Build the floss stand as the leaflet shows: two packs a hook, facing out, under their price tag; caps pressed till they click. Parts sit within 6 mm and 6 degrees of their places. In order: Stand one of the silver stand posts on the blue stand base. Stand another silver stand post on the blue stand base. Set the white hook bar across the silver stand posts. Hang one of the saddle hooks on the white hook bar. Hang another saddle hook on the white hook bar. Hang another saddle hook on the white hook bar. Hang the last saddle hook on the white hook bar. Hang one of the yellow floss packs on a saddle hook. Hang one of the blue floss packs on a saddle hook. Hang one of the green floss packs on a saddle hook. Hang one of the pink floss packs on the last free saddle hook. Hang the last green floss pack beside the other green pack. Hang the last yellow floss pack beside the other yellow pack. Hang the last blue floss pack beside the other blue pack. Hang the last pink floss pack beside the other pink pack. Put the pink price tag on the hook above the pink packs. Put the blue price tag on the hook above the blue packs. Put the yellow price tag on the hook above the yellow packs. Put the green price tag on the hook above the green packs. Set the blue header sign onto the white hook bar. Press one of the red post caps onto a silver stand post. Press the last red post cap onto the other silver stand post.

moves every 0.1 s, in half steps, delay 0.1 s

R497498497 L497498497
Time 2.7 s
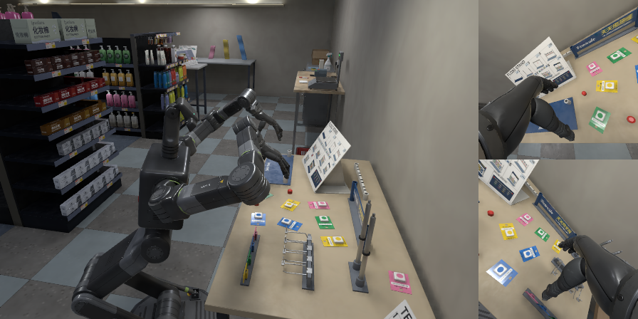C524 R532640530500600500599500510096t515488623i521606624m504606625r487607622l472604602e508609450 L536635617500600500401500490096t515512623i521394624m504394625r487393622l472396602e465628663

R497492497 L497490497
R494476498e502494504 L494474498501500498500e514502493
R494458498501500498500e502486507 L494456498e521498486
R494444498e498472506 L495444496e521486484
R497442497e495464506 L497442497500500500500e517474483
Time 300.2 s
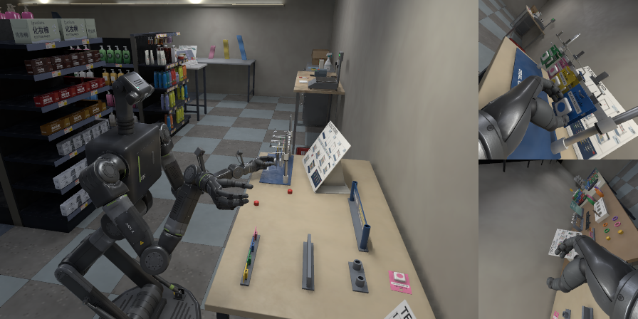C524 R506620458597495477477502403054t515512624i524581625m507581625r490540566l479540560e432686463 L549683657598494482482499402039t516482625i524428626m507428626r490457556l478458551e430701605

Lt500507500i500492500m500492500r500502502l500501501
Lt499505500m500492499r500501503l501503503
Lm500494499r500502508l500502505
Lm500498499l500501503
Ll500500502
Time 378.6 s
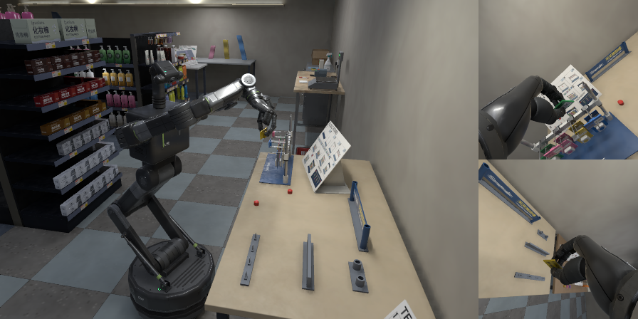C524 R529608566487590458588491454006t515535624i524556625m506556625r490543556l478542551e446590563 L540619672540591485415542531006t515465625i524444626m506443625r490457556l478458551e481620756

B479557548
B480555546
B481552544
B482549541
B484545538
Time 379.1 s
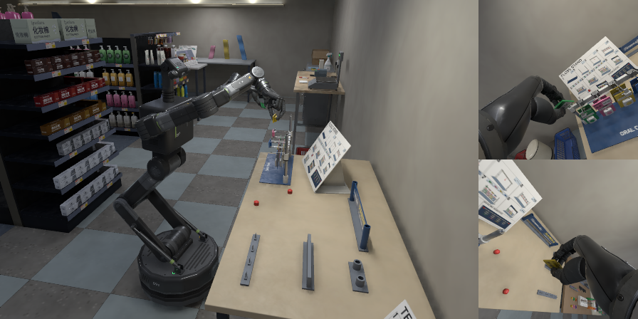C524 R545608621495590457595491469006t515535624i524556625m506556625r490543556l478542551e464590603 L537619727542591492411542516006t515465625i524444626m506443625r490457556l478458551e465620799

B486541534
B488536530
B489531525
B491526521
B493521517
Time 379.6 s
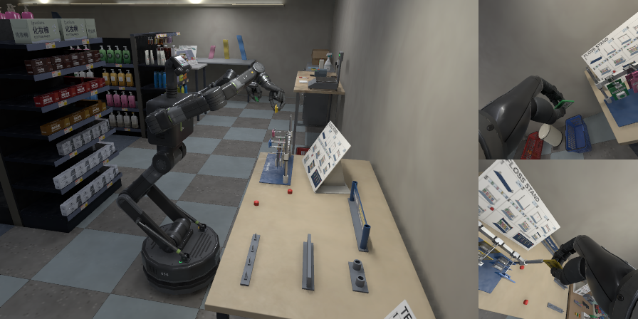C524 R550608661500590456598490481006t515535624i524556625m506556625r490543556l478542551e472590632 L529619765542591497410542505006t515465625i524444626m506443625r490457556l478458551e450620828

B496514512
Rm500495498 B497508507
hold
hold
hold
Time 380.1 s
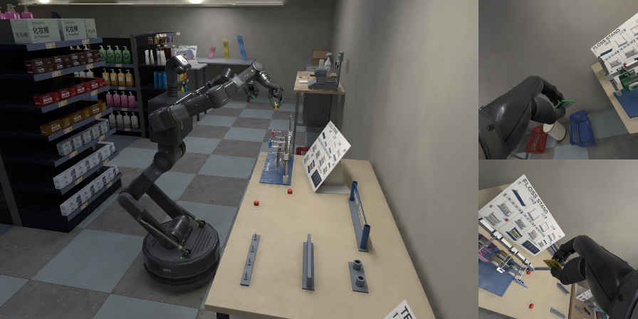C524 R551608674502590456598490485006t515535624i524556625m507557625r490543556l478542551e473590642 L525619777542591499409542501006t515465625i524444626m506443625r490457556l478458551e444620837

hold
hold
hold
hold
hold
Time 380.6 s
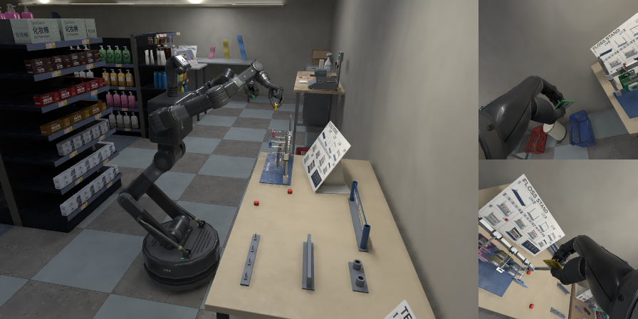C524 R551608673502590456598491485006t515535624i524556625m507557625r490543556l478542551e473590643 L526619777542591499409542501006t515465625i524444626m506443625r490457556l478458551e443620837

R494528501e501502493
R491562508500502500500e506516487
R489596514500506500500e513534487
R487610515500506497500e516544487
R487618515500506497500
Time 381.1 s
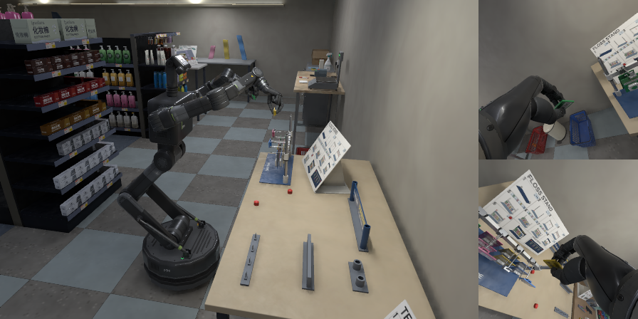C524 R549619675502590456598490483006t515535624i524556625m507557625r490543556l478542551e475593640 L525619776542591499409542501006t515465625i524444626m506443625r490457556l478458551e444620837

R487610513500506500500
R488588511
R491564508500502500500
R495530503
hold
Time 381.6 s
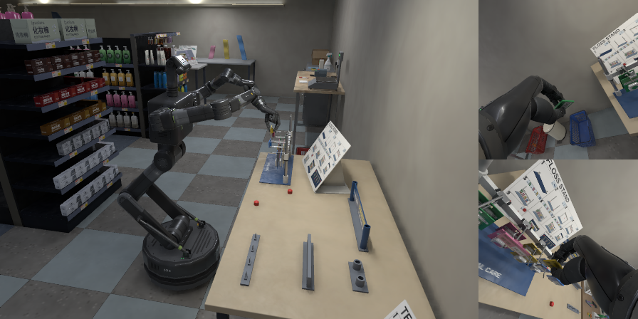C524 R547644678501590456597489479006t515535624i524556625m507557625r490543556l478542551e478605639 L526619777542591499409542501006t515465625i524444626m506443625r490457556l478458551e444620837

hold
hold
Rt502511497m499495498
L498498499
R500498497
hold
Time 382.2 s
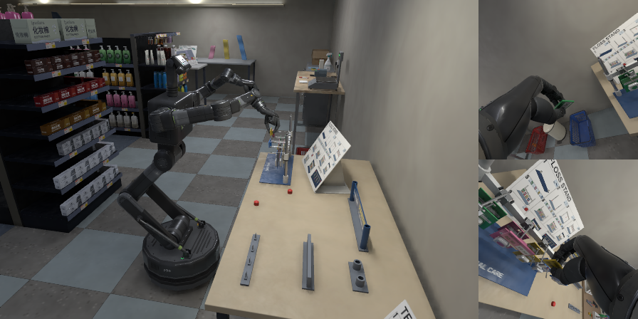C524 R547646679501590456597489479006t516535624i524556625m507557625r490543556l478542551e478606639 L526619777542591499409542501006t515465625i524444626m506443625r490457556l478458551e444620837

R498498499
hold
hold
R498512499502500504500
R500524497503500505500 Lt503487496i498509497m500505498
R500520497503500505500
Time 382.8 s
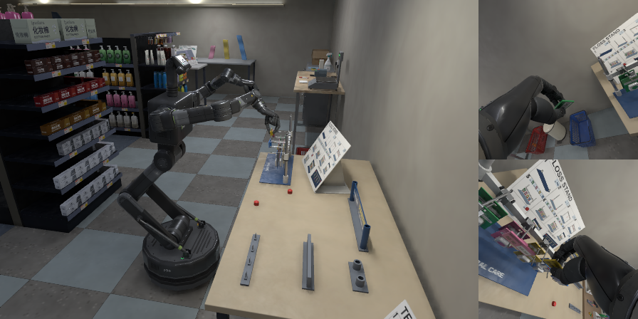C524 R547647679499590456597491479006t516535624i524556625m506557625r490543556l478542551e478607639 L526619777542591499409542501006t515465625i524444626m506443625r490457556l478458551e444620837

hold
hold
hold
R496500499500498500500
R496502499
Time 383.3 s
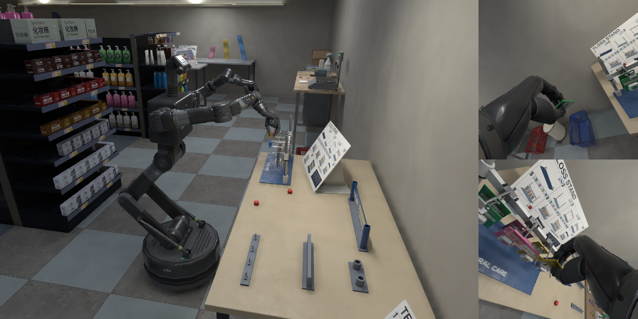C524 R547649679498590457598493479006t516535624i524556625m506557625r490543556l478542551e479608639 L526619777542591499409542501006t515465625i524444626m506443625r490457556l478458551e444620837

R497504497500498500500
R497504497
R497504497
R498506499
R498508499
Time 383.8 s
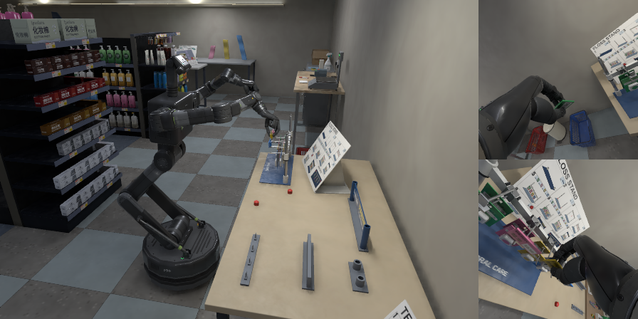C524 R547651679498590457598493480006t516535624i524557625m506557625r490543556l478542551e479609638 L526619777542591499409542501006t515465625i524444626m506443625r490457556l478458551e444620837

R498510499
R498510499
R498510499
R498508499
R497508497
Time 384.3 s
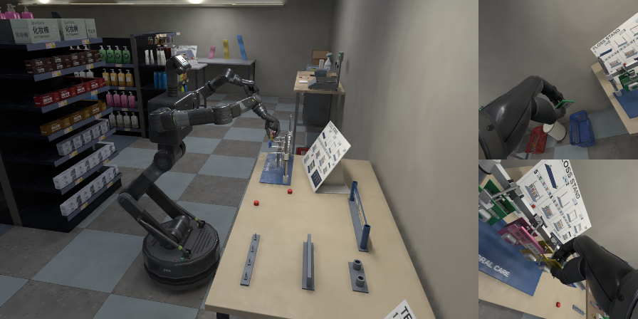C524 R548654679498590457598493480006t516535624i524557625m506557625r490543556l478542551e479611638 L526619777542591499409542501006t515465625i524444626m506443625r490457556l478458551e444620837

R497506497e500496503
hold
R498498499
hold
hold
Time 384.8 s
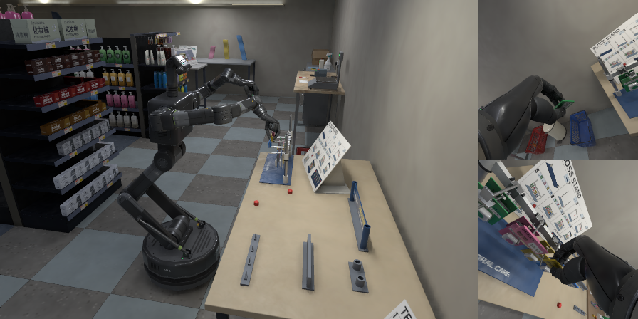C524 R548655679498590457598493480006t516535624i524557625m506557625r490543556l478542551e479611638 L526619777542591499409542501006t515465625i524444626m506443625r490457556l478458551e444621837

Rt501506498i499497499m500497499
Rt500501500i500499500m500499500
Rt500499500i500501500m500501500
Rt500498500i500502500m500502500
Rt500498500i500503500m500503500
Rt500498500i500503500m500503500
Rt500493500i500508500m500509500r500499504l501498502
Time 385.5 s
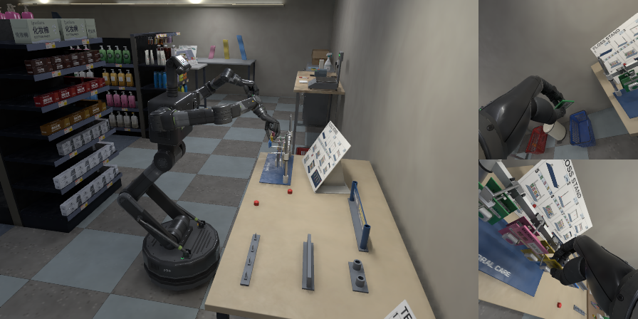C524 R548655679498590457598493480011t516533624i524559625m507559626r490543556l478542551e479611638 L526619777542591499409542501006t515465625i524444626m506443625r490457556l478458551e444621837

Rr500499503l501498503
Rr500498507l501498506
Rr500499504
Ri499501500
Rt499500500r500500502l500500502
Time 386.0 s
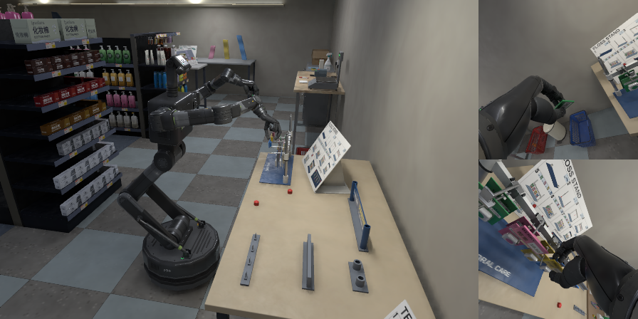C524 R548655679498590457598493480026t516526624i524567625m507568626r490541562l479539557e479611638 L526619777542591499409542501006t515465625i524444626m506443625r490457556l478458551e444621837

R498484506r500500502l500500502 L504484485503500503500
R499458517r500500502 L516462461509500505500
R493430518r500500502 L529444433514502509500
R483412505 L542438410518502510500
R463418470 L549450396523500513500e636448397
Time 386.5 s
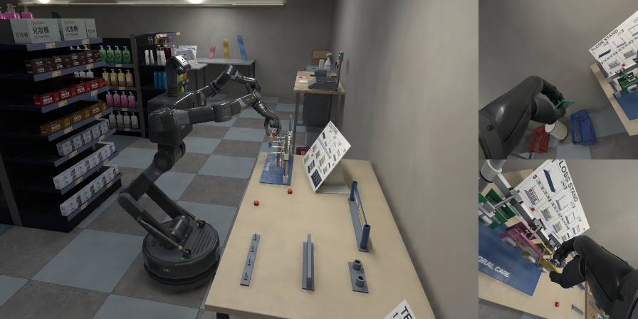C524 R547648681498590457598493480026t515526624i523567625m507568626r490541565l478539559e479607641 L529613771539592503408539504006t515465625i524444626m506443625r490457556l478458551e457618831

R443442425 L552470385524500515500
R429466391e465478381 L553490381525502513500
R424472378500500500500e453482374 L555506379525502513500
R424474378e438466383 L551526390525502513500
R426474382e427470386 L546552403521500512500
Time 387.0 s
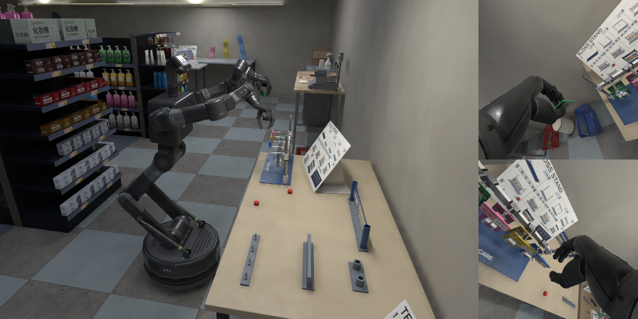C524 R534634663499590457598492481026t515526624i523567625m507568626r490541565l478539559e471600619 L543608743527594522404525512006t515465625i524444626m506443625r490457556l478458551e487606802

R426472385e421482391 L538578422516500508500
R424476384e416500395 L529600439513502506500
R426474382e409506403 L524610452511502506500
R426474382e401510409 L520614460509502505500
R427474384 L515600466507500504500
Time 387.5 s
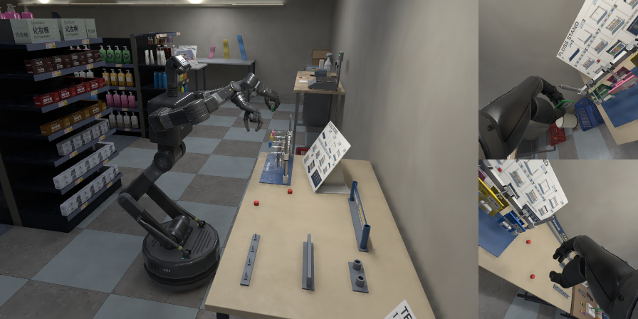C524 R516628633499590457598492481026t515526624i523567625m507568626r490541565l478539559e451596591 L552628724519591536402514515006t515465625i524444626m506443625r490457556l478458551e497610783

R426474382 L510576475
R426474382 L505546484502500501500
R426474385 L502520494
R433476399
R446478417
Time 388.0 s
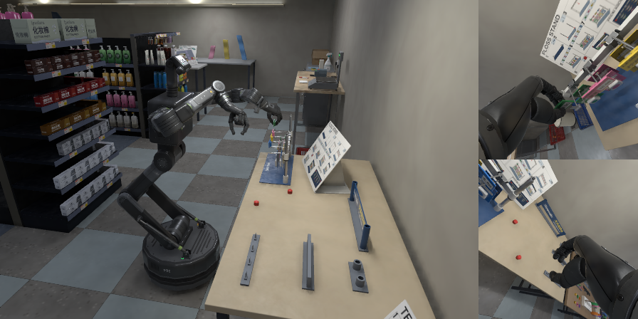C524 R498622603499590457598492481026t515526624i523567625m507568626r490541565l478539559e423603573 L555646718517590540402511516006t515465625i524444626m506443625r490457556l478458551e499618778

R466486449
R485492477
hold
hold
hold
